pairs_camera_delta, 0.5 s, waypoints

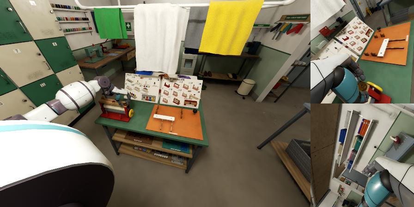R 648 367 85, 24 -72 65, 97 13 -22, 119, tips 21 -14 152, 30 130 154, 6 130 155. L -264 -3 887, -1 78 62, -81 35 -46, 32, tips 21 -32 153, 30 -84 155, 6 -84 155. Base. Head 37 39. Camera 750, 0 -78 -63

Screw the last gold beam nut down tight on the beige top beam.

R: position x=+0 y=+0 z=+1 thumb thumb_x=+0 thumb_y=+0 thumb_z=+0 | L: position x=+2 y=+0 z=+2 rotation rx=+0.8 ry=-40.8 rz=-32.8 grip=-2 thumb thumb_x=+0 thumb_y=-1 thumb_z=+1 index index_x=+0 index_y=+4 index_z=+0 middle middle_x=+0 middle_y=+3 middle_z=+0 | base forward=+0 left=+0 turn_left=+0.0 | head pan=-0.1 tilt=+0.0
